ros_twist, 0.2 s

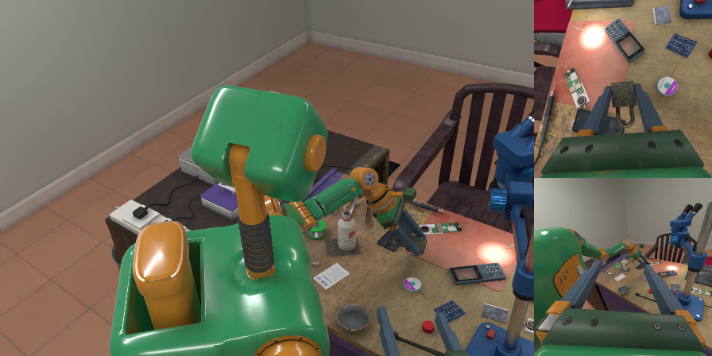R 266 -72 349, 7 99 -10, 96 -10 -25, 80. L 448 373 58, 55 -23 -80, -52 -85 -11, 42. Camera 51 -585 1018, 4 81 -59, 99 -11 -9

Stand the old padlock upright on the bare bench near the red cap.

right_twist: {linear: {x: 0.002, y: 0.001, z: 0.000}, angular: {x: 0.00, y: 0.00, z: 0.00}}
right_gripper: {position: 0.080}
left_twist: {linear: {x: 0.002, y: 0.001, z: -0.001}, angular: {x: 0.00, y: 0.00, z: 0.00}}
left_gripper: {position: 0.032}
